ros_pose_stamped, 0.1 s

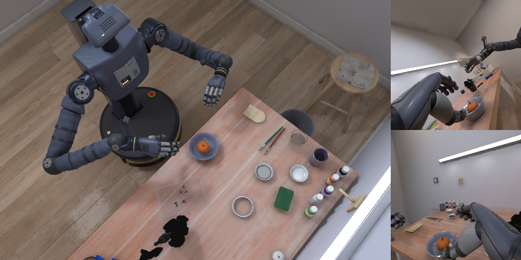R 506 -107 185, 25 78 -57, 89 4 45, 85, tips 15 -3 124, 21 97 125, 4 97 126, -13 97 122, -27 94 107. L 478 162 131, 34 -75 -58, -24 52 -82, 50, tips 15 -15 124, 21 -79 125, 4 -80 126, -13 -80 122, -27 -81 110. Camera 1001 -390 1505, -31 27 -91, 73 69 -4
right_pose: {position: {x: 0.5059, y: -0.1069, z: 0.1854}, orientation: {x: -0.538, y: -0.705, z: -0.435, w: 0.156}}
right_gripper: {position: 0.0850}
right_thumb: {thumb_x: 0.0149, thumb_y: -0.0032, thumb_z: 0.1242}
right_index: {index_x: 0.0215, index_y: 0.0968, index_z: 0.1253}
right_middle: {middle_x: 0.0037, middle_y: 0.0969, middle_z: 0.1256}
right_ring: {ring_x: -0.0126, ring_y: 0.0974, ring_z: 0.1216}
right_little: {little_x: -0.0273, little_y: 0.0942, little_z: 0.1073}
left_pose: {position: {x: 0.4781, y: 0.1618, z: 0.1310}, orientation: {x: -0.186, y: 0.868, z: -0.451, w: 0.096}}
left_gripper: {position: 0.0499}
left_thumb: {thumb_x: 0.0152, thumb_y: -0.0145, thumb_z: 0.1245}
left_index: {index_x: 0.0211, index_y: -0.0791, index_z: 0.1254}
left_middle: {middle_x: 0.0044, middle_y: -0.0797, middle_z: 0.1257}
left_ring: {ring_x: -0.0128, ring_y: -0.0798, ring_z: 0.1215}
left_little: {little_x: -0.0272, little_y: -0.0814, little_z: 0.1096}

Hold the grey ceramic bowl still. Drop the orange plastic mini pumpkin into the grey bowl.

finished: true
